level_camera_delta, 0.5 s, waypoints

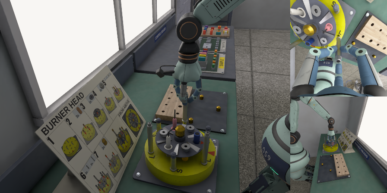R 121 413 657, 0 100 1, 38 -1 93, 9, tips 0 -12 144, 11 6 144, -11 6 144. Base. Camera 1448, -3 51 86, 100 5 0

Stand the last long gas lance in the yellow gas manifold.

R501508501498500501514t500525483i469483474m530481474
